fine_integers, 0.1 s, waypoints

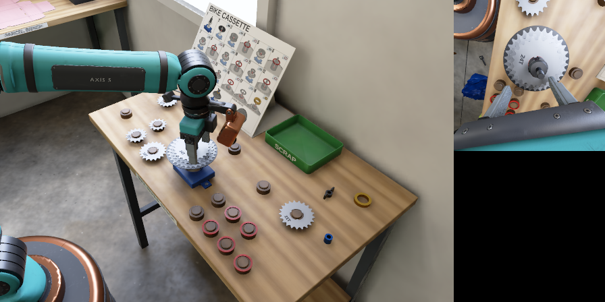R 573 -313 126, 0 0 -100, 92 40 0, 76. Base. Camera 97 -847 789, 54 49 -69, 68 -73 0
57348,-31340,12556,17181,26251,41,7608,0,0,0

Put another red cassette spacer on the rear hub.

55952,-38130,9552,17048,26380,22,5608,12,5,3
